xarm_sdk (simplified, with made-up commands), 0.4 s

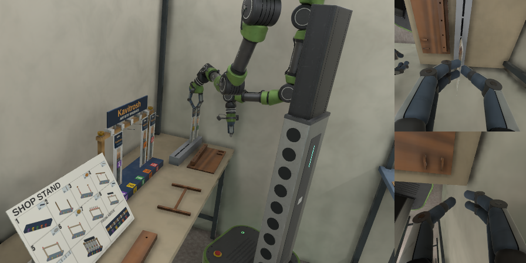R 377 -174 143, 8 -35 -93, 61 -72 33, 16, tips 0 -17 146, 12 16 147, -12 16 147. L 579 -40 281, -2 -1 -100, 94 34 -2, 0, tips 0 8 145, 12 -7 147, -12 -7 147. Base. Camera -550 1321 794, 58 -73 -36, -75 -65 10
right.set_servo_cartesian([377.2, -174.1, 143.0, 160.7, 8.9, 37.0])
right.set_gripper_position(105)
right.move_thumb(0.0, -17.0, 145.7)
right.move_index(11.5, 15.7, 146.9)
right.move_middle(-11.5, 15.6, 147.0)
left.set_servo_cartesian([578.5, -40.4, 281.2, -178.8, 0.2, 109.6])
left.set_gripper_position(0)
left.move_thumb(0.0, 7.9, 145.2)
left.move_index(11.5, -6.8, 146.9)
left.move_middle(-11.5, -6.7, 146.9)
base.move(0.0, 0.0, 0.0)

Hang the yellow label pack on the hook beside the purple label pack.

right.set_servo_cartesian([377.4, -174.2, 143.0, 160.8, 8.9, 37.0])
right.set_gripper_position(107)
right.move_thumb(0.0, -17.6, 145.7)
right.move_index(11.5, 15.1, 146.9)
right.move_middle(-11.5, 15.7, 147.0)
left.set_servo_cartesian([577.9, -40.5, 319.0, -178.8, 0.1, 109.6])
left.move_thumb(0.0, -0.1, 142.0)
left.move_index(11.5, -0.1, 144.4)
left.move_middle(-11.5, -0.2, 144.3)
base.move(0.0, -0.1, 0.0)
